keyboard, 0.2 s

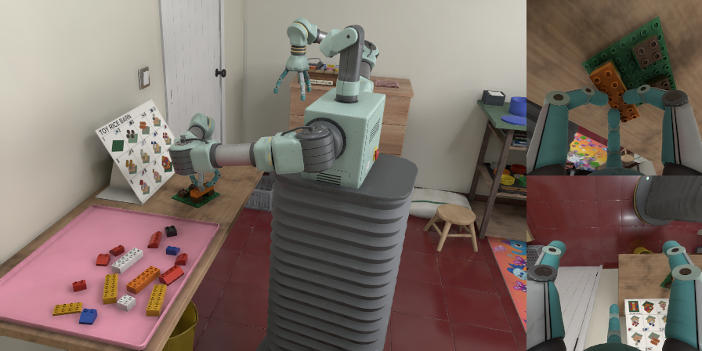R 144 445 1750, 0 100 0, -70 0 -71, 142, tips 0 -82 147, 71 41 147, -71 41 147. L -197 729 1436, 0 100 0, -85 0 53, 22, tips 0 22 133, 15 -9 132, -15 -9 132. Base. Camera 777, 1 42 91, 100 -3 0

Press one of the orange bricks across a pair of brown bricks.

L> d1 f4 x15 thumb 0 -3 -2 index -4 2 -3 middle 4 2 -3
